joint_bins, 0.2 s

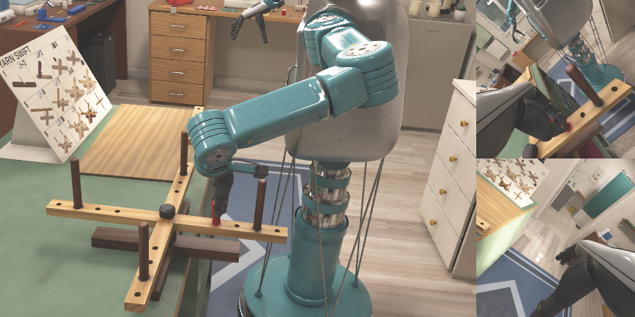R joints 44 124 -49 138 80 -33 38, 348 -419 1016, 0 0 -100, 100 0 0, 96, tips 15 -12 123, 21 106 124, 4 106 125. L joints 80 110 -95 88 133 -82 -115, 226 561 916, 1 1 -100, -13 99 1, 2, tips 15 -36 124, 22 -46 124, 6 -60 125. Torso joints 289. Base. Camera 75 1348 1436, 14 -88 -46, -98 -19 8

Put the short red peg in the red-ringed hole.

128 128 128 128 128 128 128 255 128 128 128 128 128 128 128 128 128 128 127 128 125 128 126 127 0 128 128 128 128 128 128 128 128 128 128 128 128 128
